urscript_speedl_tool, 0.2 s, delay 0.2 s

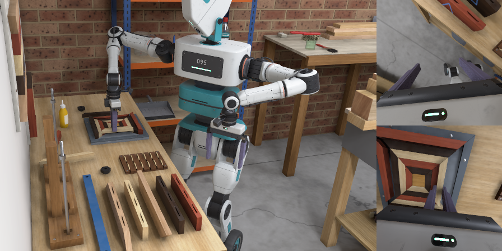R -323 910 1902, 0 100 1, 33 1 -94, 19. L 192 819 1464, 0 100 0, -88 0 47, 128. Base. Camera 957, 2 42 91, 100 -6 0

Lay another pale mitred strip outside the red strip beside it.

speedl(in_tool([-0.001, 0.043, 0.042, 0.00, 0.00, 0.00]), a=5) # right
rq_move(255) # right
speedl(in_tool([0.000, 0.000, 0.000, 0.00, 0.00, 0.00]), a=5) # left
rq_move(0) # left
set_base([0.000, 0.000, 0.00])
